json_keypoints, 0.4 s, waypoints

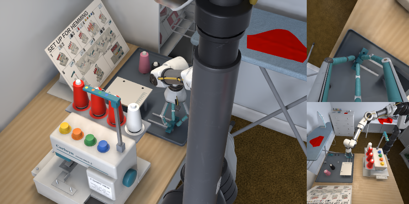R 378 -783 796, 0 0 -100, 100 4 0, 23, tips 0 -18 200, 17 10 199, -15 9 200. Base. Camera -150 369 2243, 33 -61 -72, -88 -47 0
{"arm": {"points": [377.9, -783.6, 916.3, 356.1, -783.9, 796.3, 399.4, -782.3, 796.3], "thumb": [0.0, -17.5, 199.7], "index": [16.6, 9.7, 199.3], "middle": [-15.0, 8.7, 199.6]}, "base": [0.0, 0.0, 0.000]}

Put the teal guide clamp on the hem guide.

{"arm": {"points": [377.1, -783.8, 914.8, 362.6, -784.0, 794.8, 391.4, -782.9, 794.7], "thumb": [0.0, -7.4, 199.7], "index": [13.2, 7.6, 199.4], "middle": [-10.0, 5.4, 199.3]}, "base": [0.1, -0.1, 0.000]}
